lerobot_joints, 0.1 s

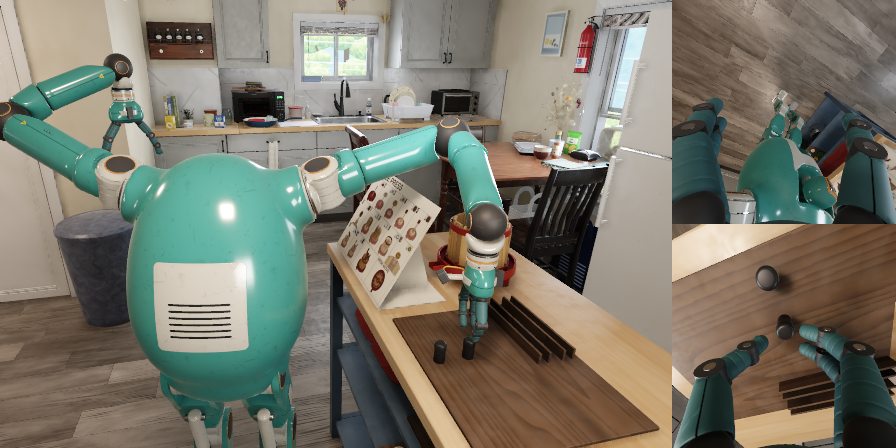R joints 119 97 94 114 78 68 -1, -186 -545 83, 1 0 -100, 100 -6 1, 34, tips 0 -26 146, 12 25 147, -12 25 147. L joints 124 99 -73 115 -55 110 0, 323 324 338, 0 0 -100, 64 -77 0, 126, tips 0 75 145, 12 -74 147, -12 -74 147. Torso joints 466. Base. Camera -942 -246 605, 93 -2 -36, -2 -100 1
{"right_j1.pos": 119.3, "right_j2.pos": 97.1, "right_j3.pos": 93.6, "right_j4.pos": 114.2, "right_j5.pos": 78.1, "right_j6.pos": 67.9, "right_j7.pos": -1.3, "right_grip.pos": 27, "right_thumb_x.pos": 0.0, "right_thumb_y.pos": -26.2, "right_thumb_z.pos": 145.8, "right_index_x.pos": 11.5, "right_index_y.pos": 24.9, "right_index_z.pos": 146.5, "right_middle_x.pos": -11.5, "right_middle_y.pos": 25.1, "right_middle_z.pos": 146.8, "left_j1.pos": 123.6, "left_j2.pos": 98.6, "left_j3.pos": -72.5, "left_j4.pos": 115.2, "left_j5.pos": -54.9, "left_j6.pos": 110.3, "left_j7.pos": 0.2, "left_grip.pos": 100, "left_thumb_x.pos": 0.0, "left_thumb_y.pos": 75.1, "left_thumb_z.pos": 145.4, "left_index_x.pos": 11.5, "left_index_y.pos": -74.0, "left_index_z.pos": 146.6, "left_middle_x.pos": -11.5, "left_middle_y.pos": -74.0, "left_middle_z.pos": 146.6, "t1.pos": 466.4, "forward.pos": 0.0, "left.pos": 0.0, "turn_left.pos": 0.0}

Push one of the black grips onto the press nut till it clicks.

{"right_j1.pos": 119.4, "right_j2.pos": 97.1, "right_j3.pos": 93.9, "right_j4.pos": 114.2, "right_j5.pos": 78.3, "right_j6.pos": 67.4, "right_j7.pos": -1.3, "right_grip.pos": 27, "right_thumb_x.pos": 0.0, "right_thumb_y.pos": -26.4, "right_thumb_z.pos": 145.9, "right_index_x.pos": 11.5, "right_index_y.pos": 25.4, "right_index_z.pos": 146.6, "right_middle_x.pos": -11.5, "right_middle_y.pos": 25.6, "right_middle_z.pos": 146.9, "left_j1.pos": 123.6, "left_j2.pos": 98.6, "left_j3.pos": -72.5, "left_j4.pos": 115.2, "left_j5.pos": -54.9, "left_j6.pos": 110.3, "left_j7.pos": 0.2, "left_grip.pos": 100, "left_thumb_x.pos": 0.0, "left_thumb_y.pos": 75.1, "left_thumb_z.pos": 145.4, "left_index_x.pos": 11.5, "left_index_y.pos": -74.0, "left_index_z.pos": 146.6, "left_middle_x.pos": -11.5, "left_middle_y.pos": -74.0, "left_middle_z.pos": 146.6, "t1.pos": 466.3, "forward.pos": 0.0, "left.pos": 0.0, "turn_left.pos": 0.0}
